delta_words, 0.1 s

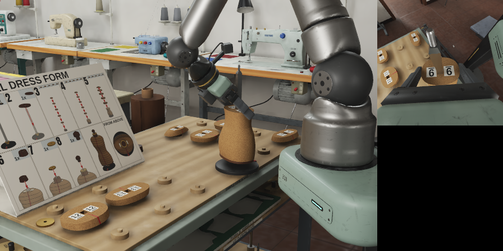R 128 321 1273, 64 71 29, 41 0 -91, 92. Base. Camera 492, 0 27 96, 100 1 0

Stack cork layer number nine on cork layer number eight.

R right 0 open 9 B500500500
